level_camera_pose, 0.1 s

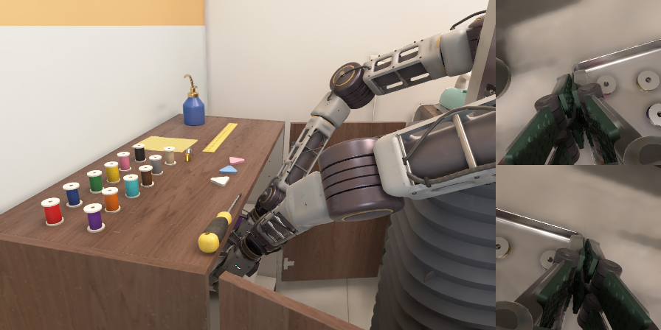R -48 654 920, -59 80 13, 22 1 97, 2. L -78 655 766, -60 79 13, 23 1 97, 2. Camera 1160, 1 37 93, 100 -1 0
R488664480441580513522501597002 L480664442440579513523501597002

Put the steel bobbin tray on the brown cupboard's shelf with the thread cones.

R486666480441580512522501598000 L478666443440579514522500597000
